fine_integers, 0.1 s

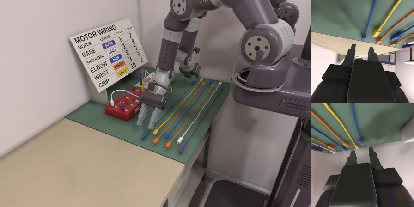R 408 -228 55, 2 -71 -70, 100 1 1, 40. L 407 263 55, 0 70 -71, -100 -1 -1, 40. Base. Camera 17 814 565, 45 -72 -53, -86 -51 -4
40808,-22779,5521,17451,17602,-7157,4048,40734,26281,5499,-17715,17518,7142,4012,0,0,0

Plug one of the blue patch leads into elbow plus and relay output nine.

40858,-23390,4099,17408,17547,-7176,2137,40762,26769,4086,-17658,17493,7247,1884,16,2,0
